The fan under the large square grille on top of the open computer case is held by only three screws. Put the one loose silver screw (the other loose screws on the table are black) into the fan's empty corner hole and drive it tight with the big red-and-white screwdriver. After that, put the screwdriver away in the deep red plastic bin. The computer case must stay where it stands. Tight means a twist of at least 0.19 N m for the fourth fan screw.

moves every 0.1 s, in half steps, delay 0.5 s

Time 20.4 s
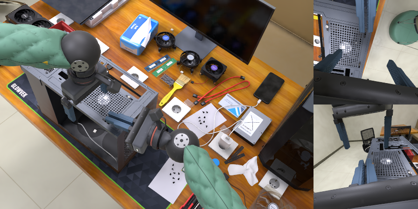C558 R484700361410512542542491591006e588693224 L471696367500600500437500423110e347621344

R498496498500500500500
hold
hold
R500498500
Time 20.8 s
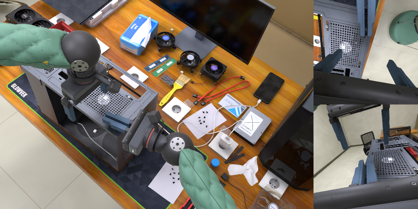C558 R482702362410506544544499590006e587702225 L471696367500600500437500423110e347621344

R500500500
R500502500
R498502500
R498502498
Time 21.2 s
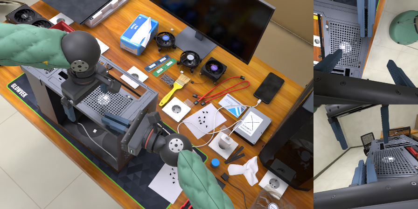C558 R481703362410505544544500590006e587704225 L471696367500600500437500423110e347621344

hold
R498498496
hold
hold
